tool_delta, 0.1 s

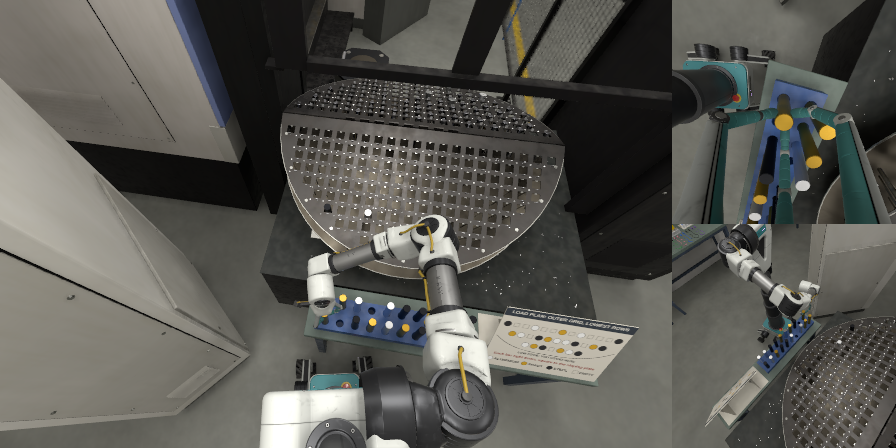R -46 1215 282, 0 100 0, 41 0 91, 21, tips 0 -17 198, 14 9 199, -15 10 199. Base. Camera 1364, 0 88 48, 100 0 0

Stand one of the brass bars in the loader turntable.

R500500497500500500512t500531487i461475478m538475479 B500500500
